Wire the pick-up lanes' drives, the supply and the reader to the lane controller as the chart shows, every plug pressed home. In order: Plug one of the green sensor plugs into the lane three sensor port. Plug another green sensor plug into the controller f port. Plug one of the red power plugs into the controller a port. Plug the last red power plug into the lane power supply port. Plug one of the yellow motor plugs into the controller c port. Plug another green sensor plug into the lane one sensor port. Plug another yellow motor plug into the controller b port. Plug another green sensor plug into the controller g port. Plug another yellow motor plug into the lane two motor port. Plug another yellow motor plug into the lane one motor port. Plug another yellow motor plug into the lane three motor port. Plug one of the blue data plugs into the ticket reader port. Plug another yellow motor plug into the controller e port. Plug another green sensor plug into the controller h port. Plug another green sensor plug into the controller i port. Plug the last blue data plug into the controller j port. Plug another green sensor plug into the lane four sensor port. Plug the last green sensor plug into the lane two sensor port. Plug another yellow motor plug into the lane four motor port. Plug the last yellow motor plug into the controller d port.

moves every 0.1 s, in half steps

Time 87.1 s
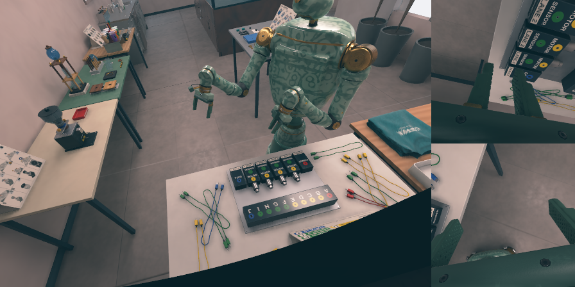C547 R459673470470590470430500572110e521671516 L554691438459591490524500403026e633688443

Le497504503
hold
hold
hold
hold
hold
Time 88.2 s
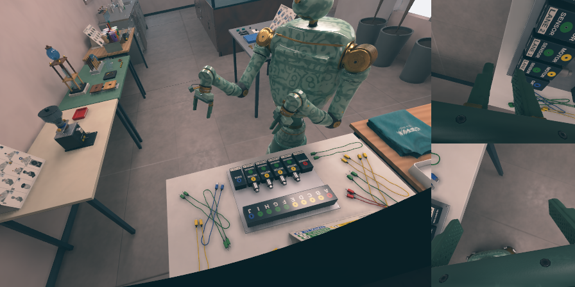C547 R459673470470591470430500572110e521671516 L557695442458591502518510402026e635690448

L527532526527514507500e544510559
L533536524528512511500e551508569
L540540520525510516500e560504579
L552544511522506519500e566496588
L565548502516502521500e570486593
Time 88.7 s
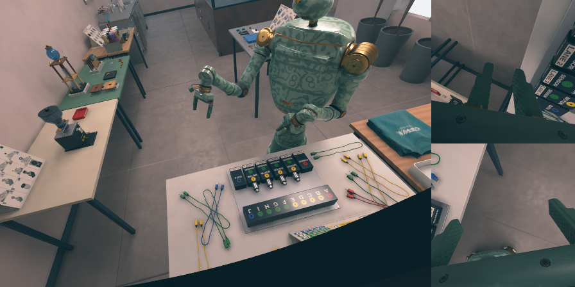C547 R459673470470591470430500572110e521671516 L568706446447580527505535406026e650691468

L577552494507496521500e572476595
L592554486496490517500e572466595
L607552481488488511500e567454592
L620550477481488505500e562446587
L628544477475486500500e554440581
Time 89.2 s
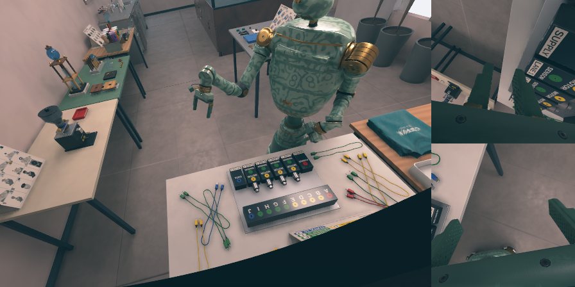C547 R459673470470591470430500572110e521671516 L597721442435575515510528405026e670680493

L632534476472486495500e548438572
L623522478473488491500e536442561
L609512482475492490500e525448549
L593506486477494490500
L568502491483494490500
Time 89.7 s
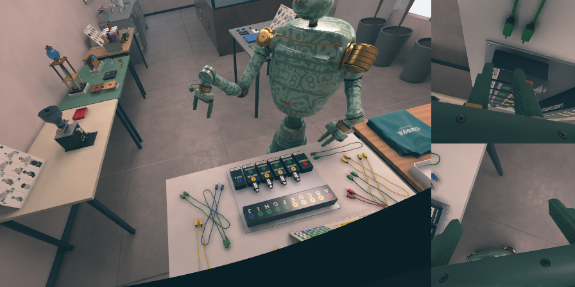C547 R459673470470590470430500572110e521671516 L628725436441580491520504402026e680665509

L542500493490496492500
L519500495
L504500499498500501500
hold
hold
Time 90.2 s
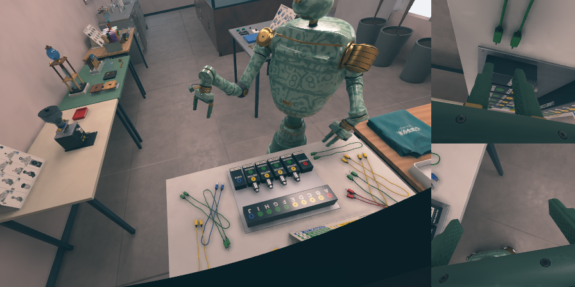C547 R459673470470590470430500572110e521671516 L632725436442581487521500402026e681662511

hold
hold
L498524501498500507500
L498550501497500513500e488514495
L500556500497500513500e487518491
L500548500498500509500e489516490
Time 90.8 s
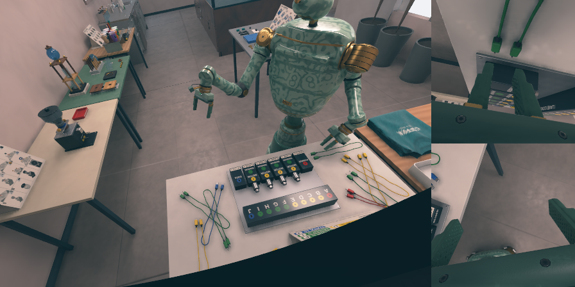C547 R459673470470591470430500572110e521671516 L631733436436576486521500402026e680664509

L500528500499500504500
L500508500
hold
hold
L498500501
L494504502
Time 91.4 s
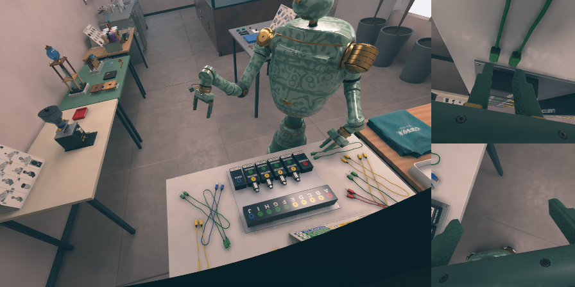C547 R459673470470590470430500572110e521671516 L631737436435575486521500402026e679666509

L493506504
L491506504
L491504504e500500500
L490504503e504500499
L492506502e503500497
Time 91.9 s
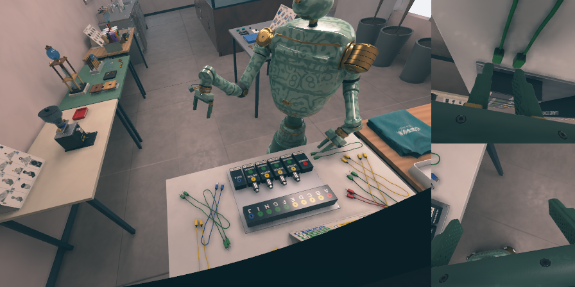C547 R459673470470591470430500572110e521671516 L628739436435575486521500402026e678666509

L492506502e501500498
L491506504e502500499
L491506504e502502499
L492506502e501502498
L492506502e501502498
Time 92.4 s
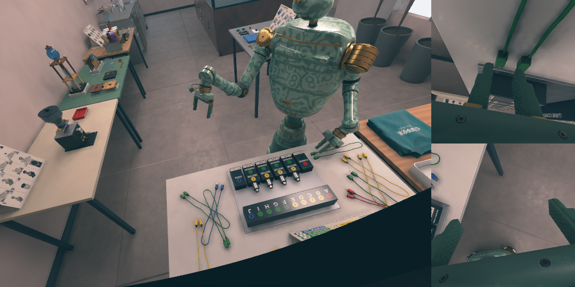C547 R459673470470591470430500572110e521671516 L626741437435575486521500402026e678667508

L492506502e501502498
L492506502e503502495
L492508502e503502495
L494508500e503504495
L494508500e502504493
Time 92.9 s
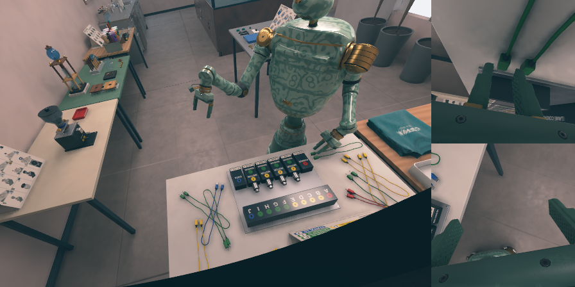C547 R459673470470590470430500572110e521671516 L624743438435575486521500402026e679667507

L494508500e502502493
L496508499
L496508501
L496506501
L496506499
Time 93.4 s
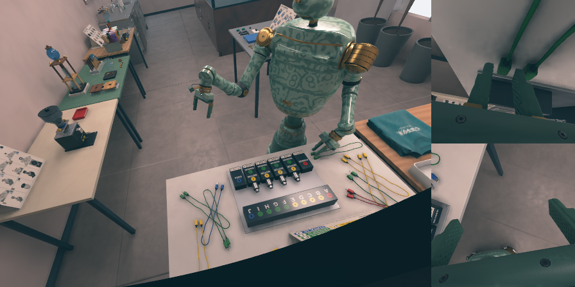C547 R459673470470590470430500572110e521671516 L623745437435575486521500402026e679668505

L496506499
L496506499
L496506499
L496506499
hold
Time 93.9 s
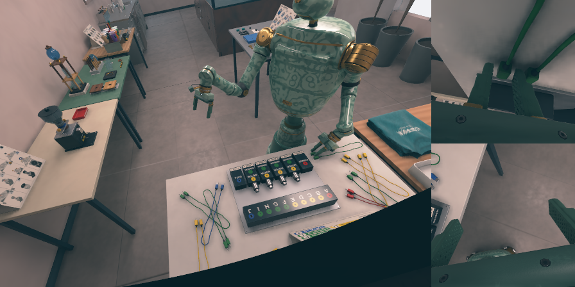C547 R459673470470590470430500572110e521671516 L621747437435575486521500402026e678669505

L500502500
L500500500500500500474
hold
hold
hold
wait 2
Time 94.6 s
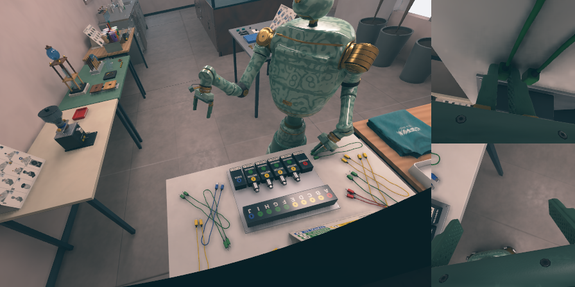C547 R459673470470590470430500572110e521671516 L621747437435575486521500402014e677670505

L500462500500506500500
L498424501500514500500e533480502
L494402500499528498500e551484481
L485396498500542494500e568496443
L470402497501550487500e565516409
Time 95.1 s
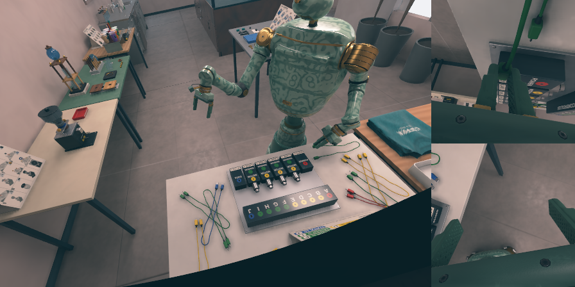C547 R459673470470590470430500572110e521671516 L619727437436577499501499400014e688667500

L456418497500550485500e545534381
L441440495497548482500e514552354
L430462493494548477500e480562336
L427482490492546475500e446558334
L427492488489544474500e422546345
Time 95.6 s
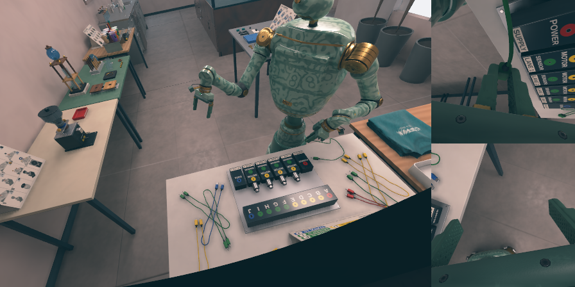C547 R459673470470590470430500572110e521671516 L603713436457588520457500409014e688680462

L429496490485542473500e404534360
L433498490481540474500e393522383
L435498488479540474500e387510401
L435498488475538476500
L435498490473536476500e390482417
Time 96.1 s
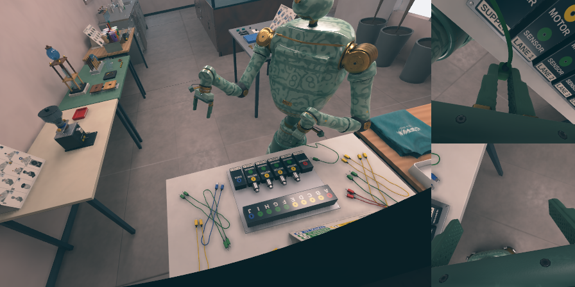C547 R459673470470590470430500572110e521671516 L584713432488599512427500432014e659685431

L438498491471536477500e391466415
L440498491468536479500e392456425
L440498491466536482500e394452443
L440498491465534484500e397450463
L440496491463532485500e401450478
